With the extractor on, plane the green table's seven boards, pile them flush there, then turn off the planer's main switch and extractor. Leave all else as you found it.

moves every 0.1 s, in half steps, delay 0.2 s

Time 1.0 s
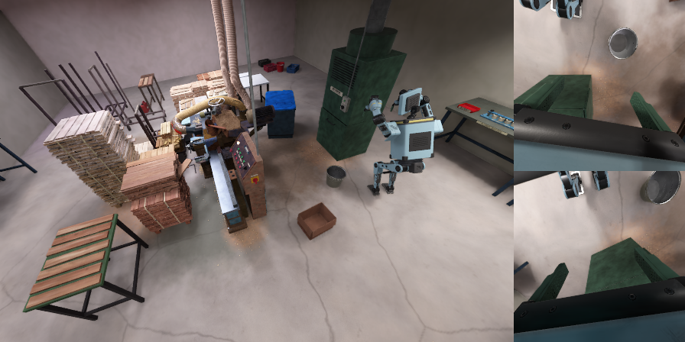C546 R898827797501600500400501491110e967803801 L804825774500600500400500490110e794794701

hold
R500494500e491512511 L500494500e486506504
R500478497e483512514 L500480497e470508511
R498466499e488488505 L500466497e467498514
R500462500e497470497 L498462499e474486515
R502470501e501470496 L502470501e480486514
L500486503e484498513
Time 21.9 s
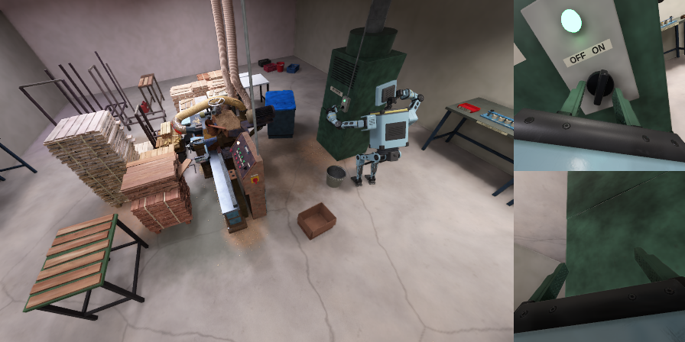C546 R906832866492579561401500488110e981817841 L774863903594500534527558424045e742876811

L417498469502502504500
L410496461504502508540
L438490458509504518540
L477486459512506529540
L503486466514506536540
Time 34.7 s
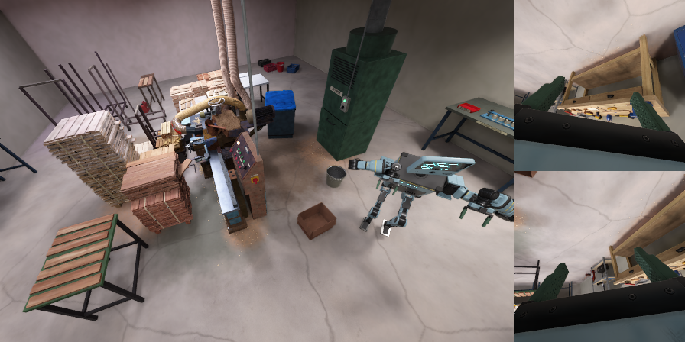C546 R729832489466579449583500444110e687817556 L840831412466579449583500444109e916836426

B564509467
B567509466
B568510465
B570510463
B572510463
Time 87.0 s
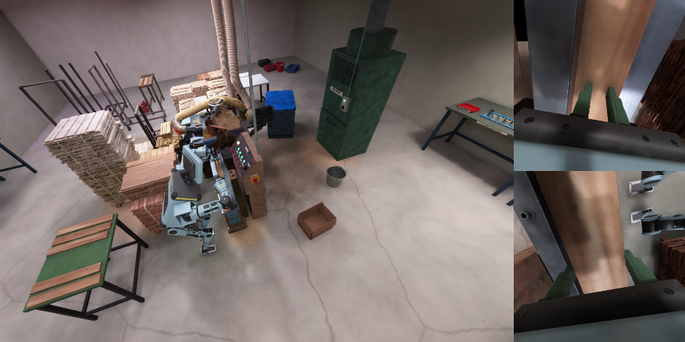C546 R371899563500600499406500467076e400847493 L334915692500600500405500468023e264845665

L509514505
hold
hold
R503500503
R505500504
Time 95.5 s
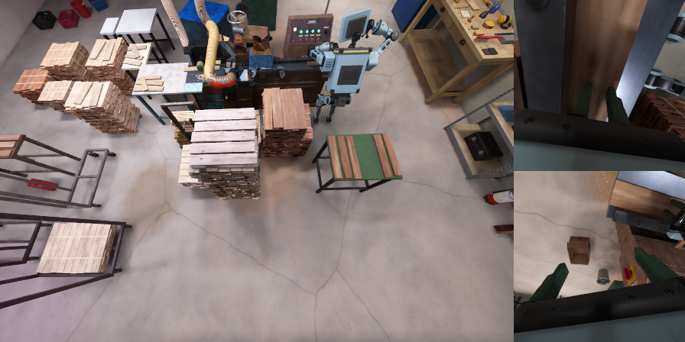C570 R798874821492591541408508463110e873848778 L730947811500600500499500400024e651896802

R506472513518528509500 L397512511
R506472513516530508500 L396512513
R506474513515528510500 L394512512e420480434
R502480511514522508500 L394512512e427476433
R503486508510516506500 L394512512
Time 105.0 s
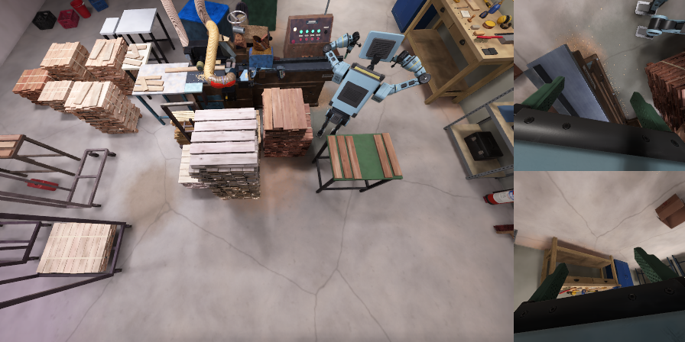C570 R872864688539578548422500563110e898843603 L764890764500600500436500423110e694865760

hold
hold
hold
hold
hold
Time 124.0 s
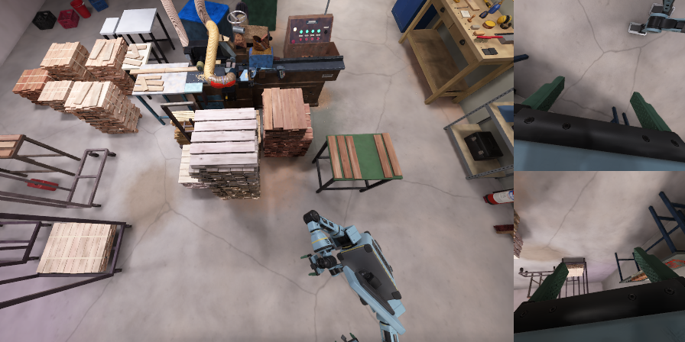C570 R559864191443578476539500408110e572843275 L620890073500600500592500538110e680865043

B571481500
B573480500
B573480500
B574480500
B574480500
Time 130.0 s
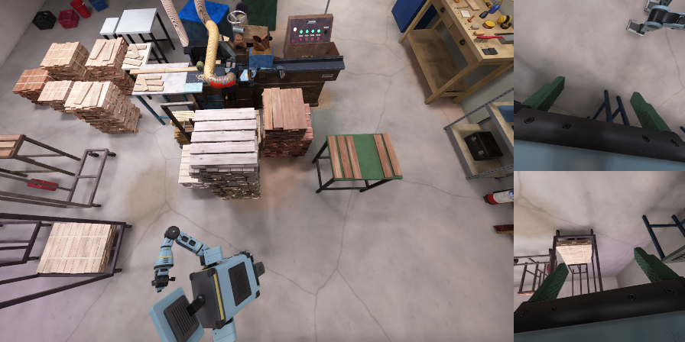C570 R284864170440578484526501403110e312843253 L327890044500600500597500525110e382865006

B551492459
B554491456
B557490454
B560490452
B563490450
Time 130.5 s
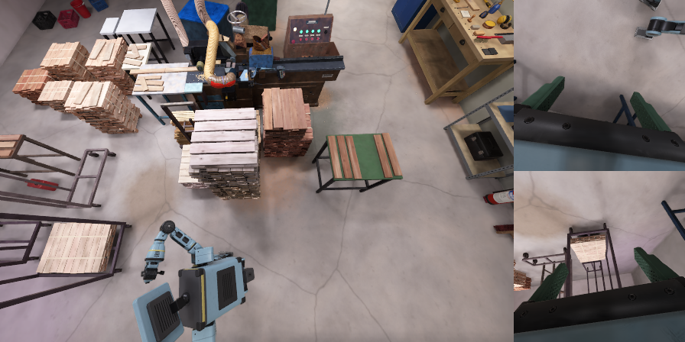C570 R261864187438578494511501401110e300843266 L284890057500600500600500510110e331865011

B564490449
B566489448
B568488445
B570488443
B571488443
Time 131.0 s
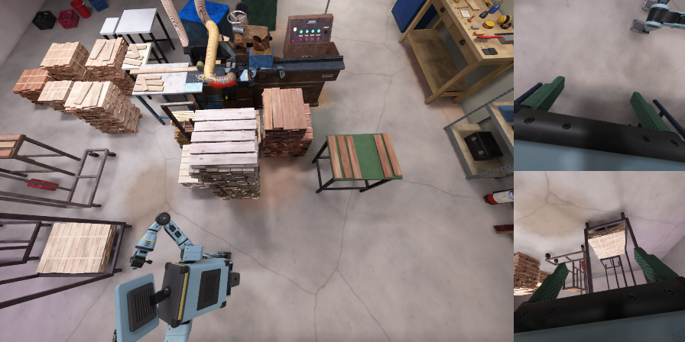C570 R236863214438578506491501400110e289843284 L233890081500600500600500490110e269865028

B572487442
B573487441
B575487440
B575487440
B575486440
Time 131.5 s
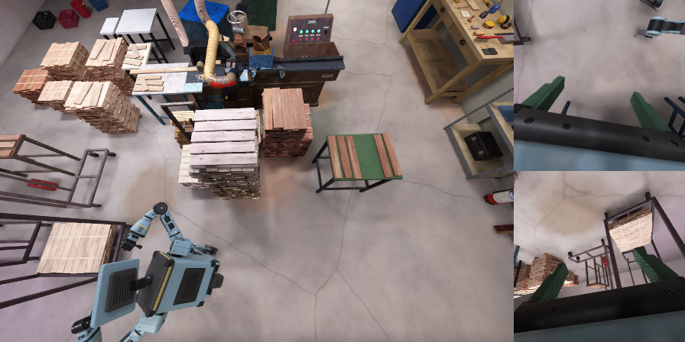C570 R214864250441578519470500405110e281843306 L182890121500600500595500469110e206865061

B575487440
B575487439
B575487440
B575487440
B574487441
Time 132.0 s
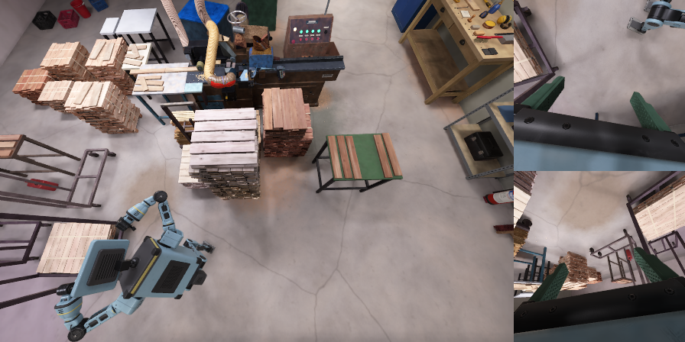C570 R199864291447578532449500414110e278843331 L140890173500600500585500448110e149865109

B572487442
B572487442
B570488443
B569488445
B567489447
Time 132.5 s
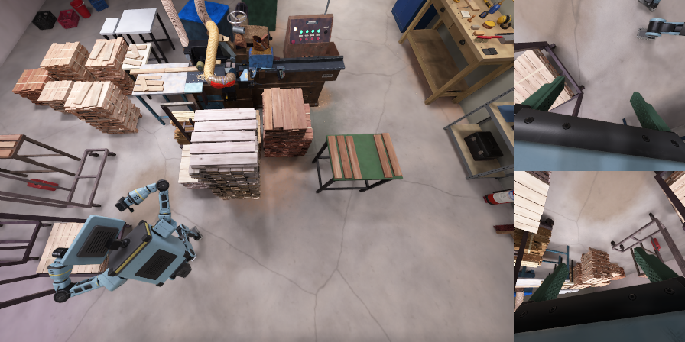C570 R195864333455578543431500427110e280843355 L111890231500600500572500431110e106865166

B565489448
B562490450
B560490451
B558490453
B555491456
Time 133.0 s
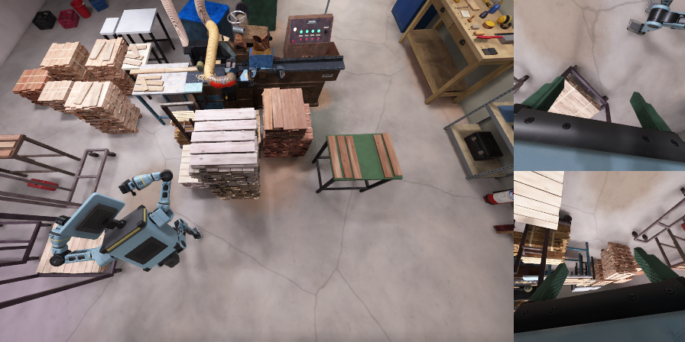C570 R199864371464578551418500442110e287843375 L096890287500600500557500418110e079865223

B552492459
B549492461
B546493463
B542494466
B539494468
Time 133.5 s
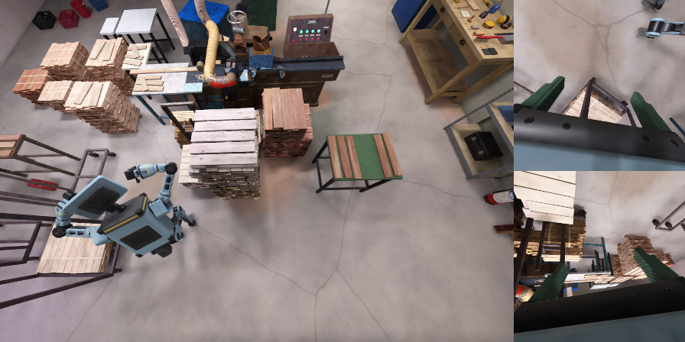C570 R208864400473578556410500456110e295843390 L093890334500600500543500410110e066865272

B536495472
B532496475
B528496478
B524496480
B520497483
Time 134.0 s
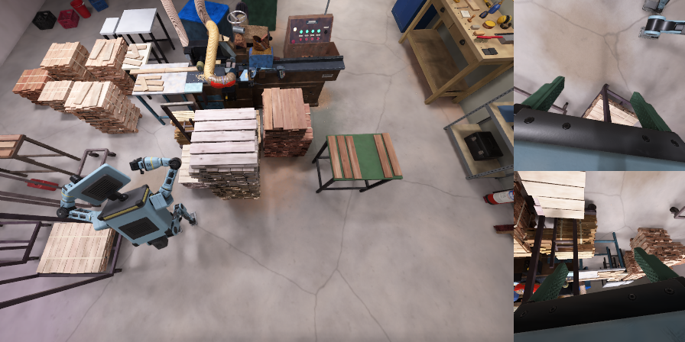C570 R216864419479578558406500466110e301843399 L095890366500600500533500406110e062865306

B516498487
B513499490
B509499493
hold
hold
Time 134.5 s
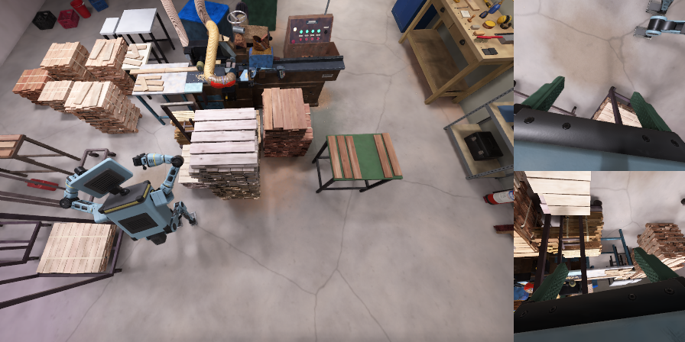C570 R221864428482578559404500471110e304843403 L097890381500600500528500404110e061865321

hold
hold
hold
hold
hold
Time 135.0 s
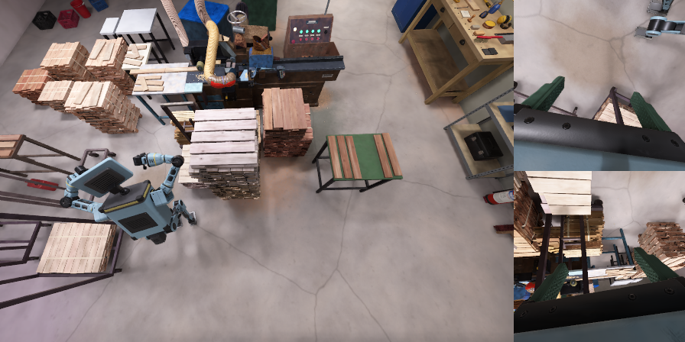C570 R221864428482578560404500471110e304843403 L097890382500600500528500404110e061865321

hold
hold
hold
hold
hold
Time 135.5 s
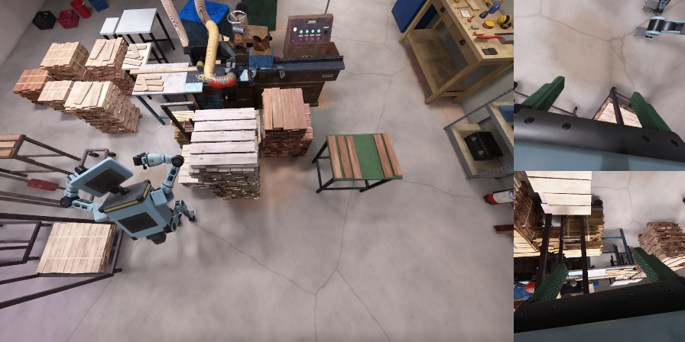C570 R221864428482578560404500471110e304843403 L097890382500600500528500404110e061865321

hold
hold
B501501500
B503503500
B507505500
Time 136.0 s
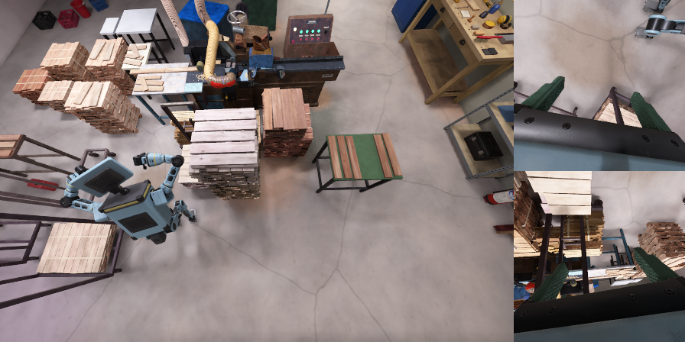C570 R221864428482578560404500471110e304843403 L098890382500600500528500404110e061865321

B511508500
B515511500
B518514500
B521516501
B524518501
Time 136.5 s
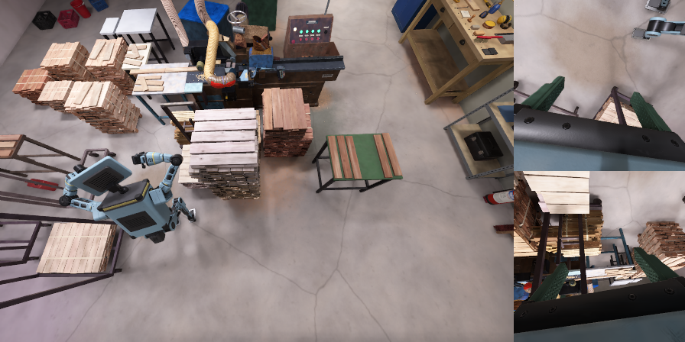C570 R216864432482578560404500471110e298843407 L092890386500600500528500404110e054865326

B527521501
B531523500
B534525500
B536528500
B538530501
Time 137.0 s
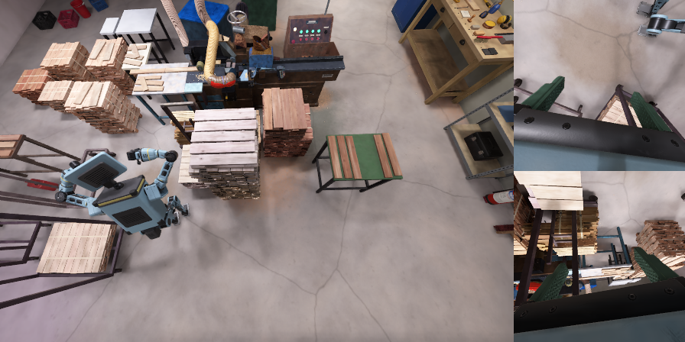C570 R201864443482578560404500471110e282843419 L077890396500600500528500404110e039865337

B541531501
B543532501
B546534501
B547536501
B549538500
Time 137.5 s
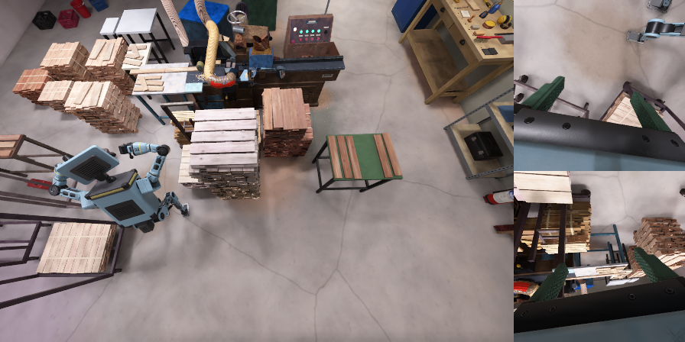C570 R179864459482578559404500471110e259843436 L055890412500600500528500404110e016865353

B550538500
B551538501
B551539501
B552540501
B553541501
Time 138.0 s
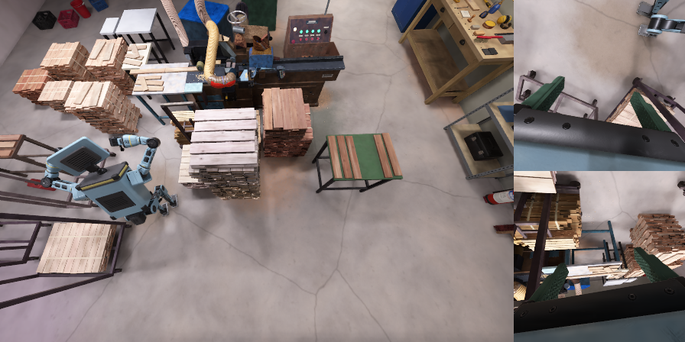C570 R151864479482578559404500470110e231843456 L027890432500600500529500404110e000865373

B554541501
B553540501
B552539501
B552539501
B552539501
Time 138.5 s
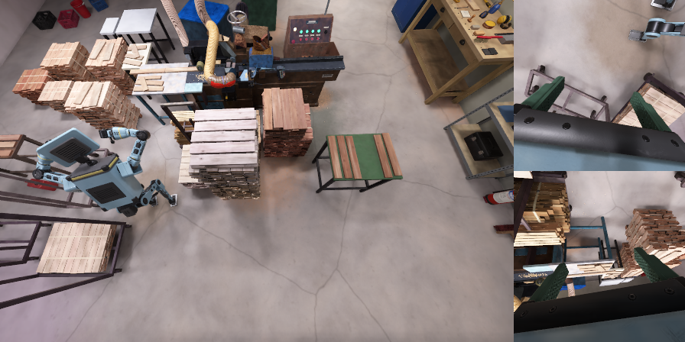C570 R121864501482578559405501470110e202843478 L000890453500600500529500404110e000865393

B550538501
B549537500
B547536500
B545535501
B543533501
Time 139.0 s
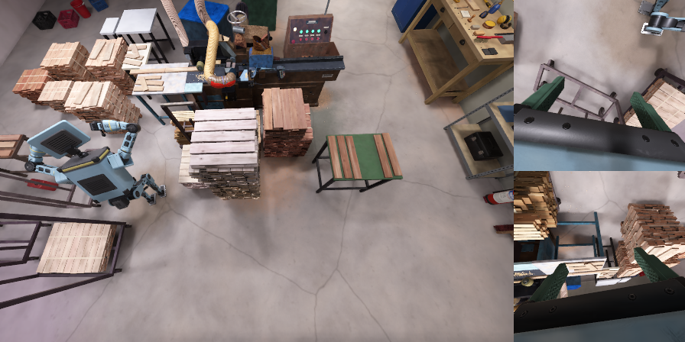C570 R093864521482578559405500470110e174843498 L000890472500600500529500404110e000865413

B542532501
B540530501
B537528501
B533525500
B530523500
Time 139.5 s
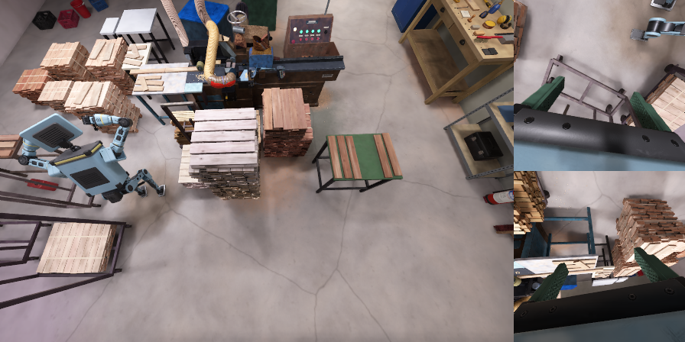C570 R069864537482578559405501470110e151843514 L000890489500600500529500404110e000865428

B528521500
B525519501
B522517501
B519514500
B515511500
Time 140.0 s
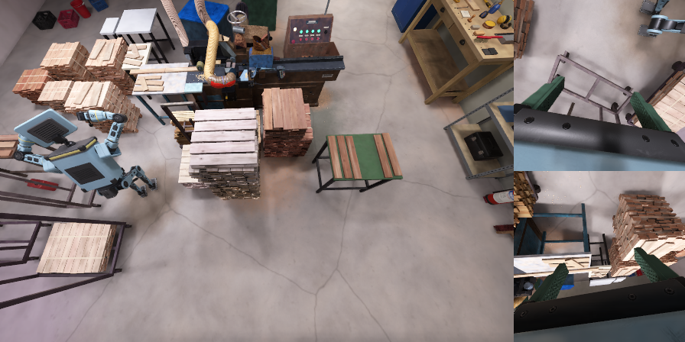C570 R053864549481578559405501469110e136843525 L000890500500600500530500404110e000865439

B511509500
B508506500
B504503500
hold
hold
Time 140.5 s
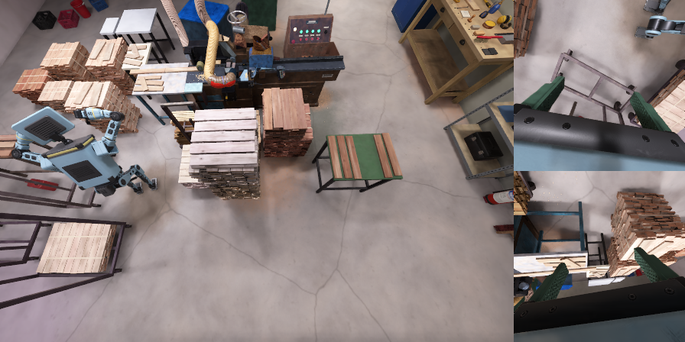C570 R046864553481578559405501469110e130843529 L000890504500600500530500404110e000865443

hold
hold
hold
hold
hold
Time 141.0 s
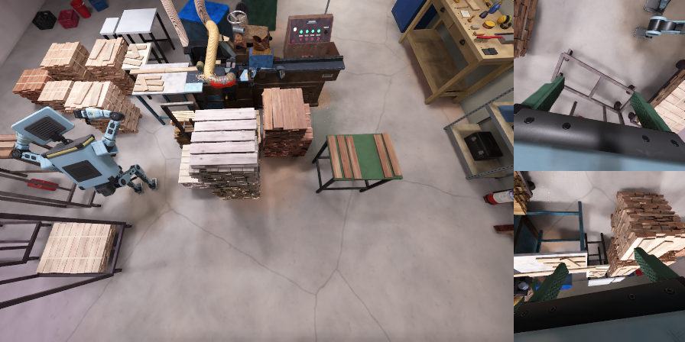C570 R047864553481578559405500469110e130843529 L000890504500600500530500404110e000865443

hold
hold
hold
hold
B501500499
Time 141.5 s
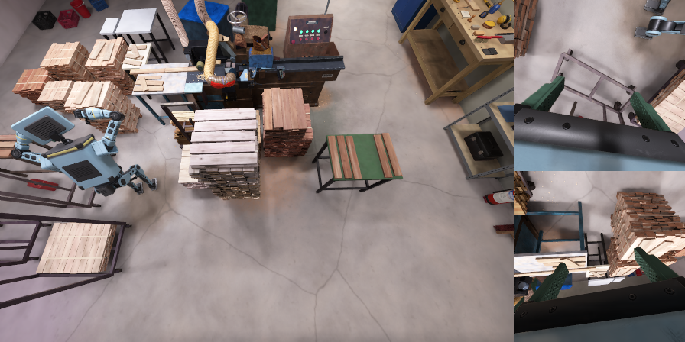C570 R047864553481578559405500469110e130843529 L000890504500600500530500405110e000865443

B505499497
B511498495
B518497492
B523495489
B528494486
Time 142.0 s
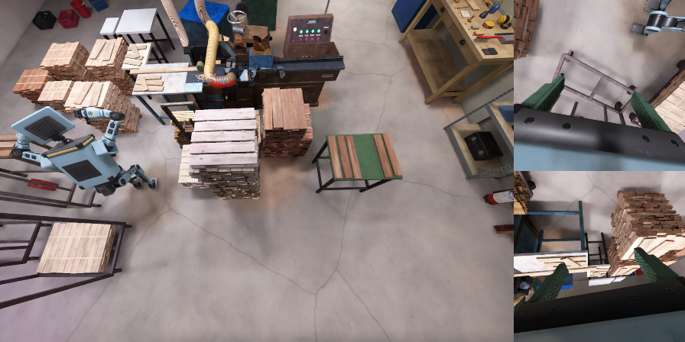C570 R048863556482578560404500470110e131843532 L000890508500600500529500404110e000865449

B534494483
B539493481
B543491479
B547490477
B552489474
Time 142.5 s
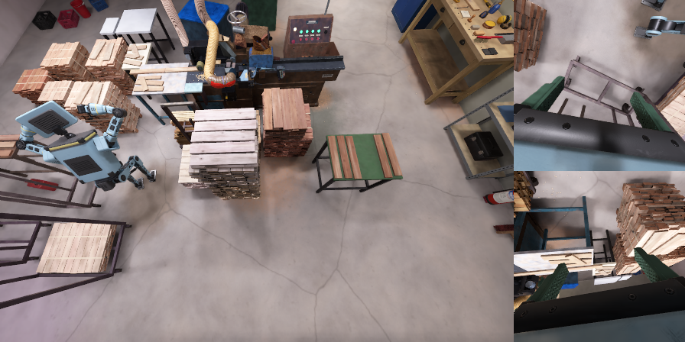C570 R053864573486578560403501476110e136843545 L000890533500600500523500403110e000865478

B556489472
B559488471
B562487469
B565486468
B568486466
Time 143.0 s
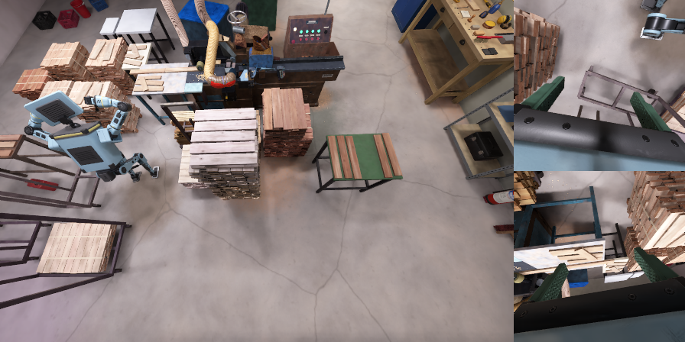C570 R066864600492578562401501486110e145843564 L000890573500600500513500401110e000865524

B569486466
B570485465
B572485465
B573484464
B573484464
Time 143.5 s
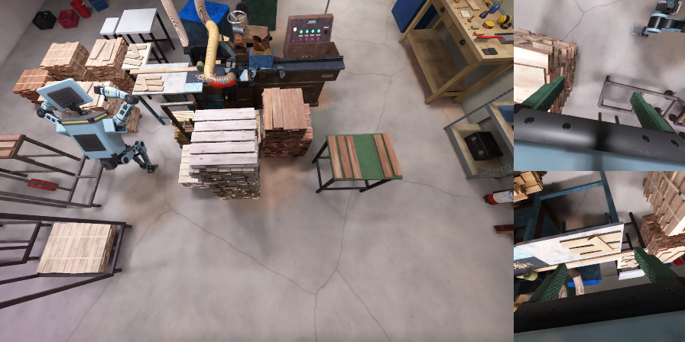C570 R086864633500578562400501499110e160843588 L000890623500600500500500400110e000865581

B572484464
B571485464
B571485465
B569486466
B567486467
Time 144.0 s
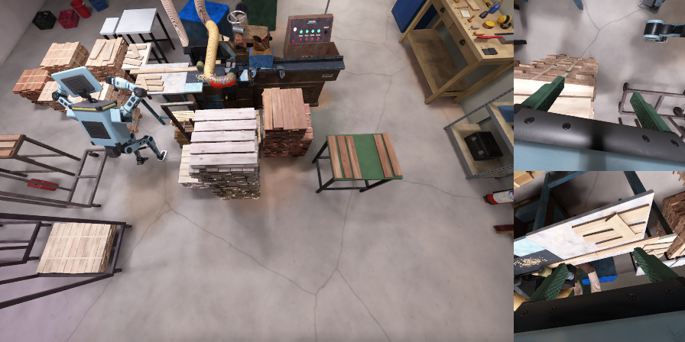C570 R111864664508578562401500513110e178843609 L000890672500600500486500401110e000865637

B565486467
B563487469
B559488471
B556489473
B551490475
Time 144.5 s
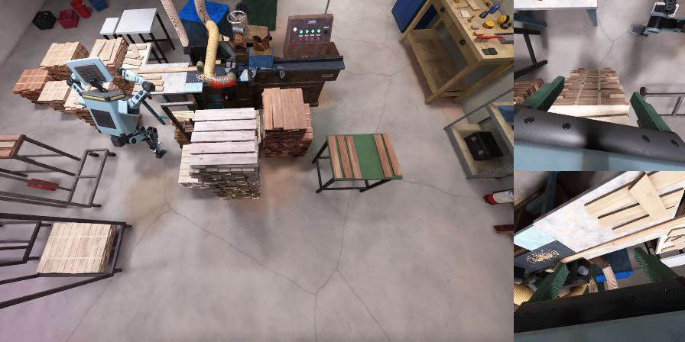C570 R137864690516578560403500525110e197843626 L007890713500600500474500403110e000865684

B547490476
B543491478
B539493481
B533494484
B528495486
